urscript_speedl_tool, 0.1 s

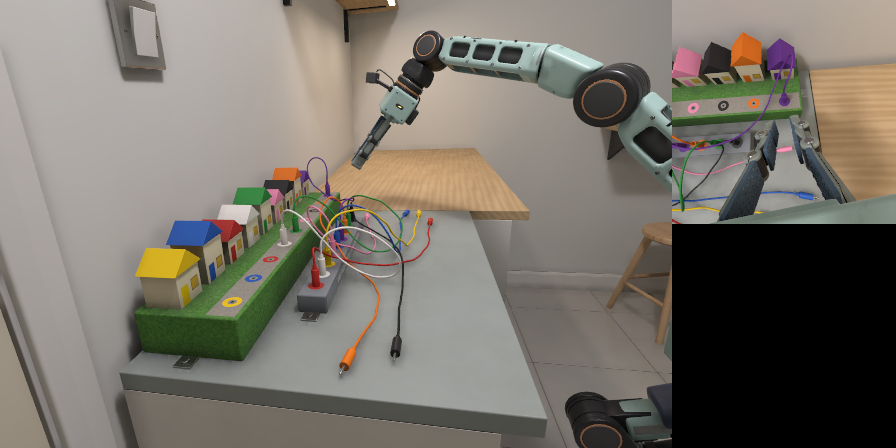R 50 149 959, -58 80 13, 6 -11 99, 21. Base. Camera 303, -2 31 95, 100 5 0

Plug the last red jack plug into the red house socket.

speedl(in_tool([-0.085, -0.105, -0.069, -0.01, -0.70, -0.89]), a=5)
rq_move(217)
set_base([0.000, 0.000, 0.00])
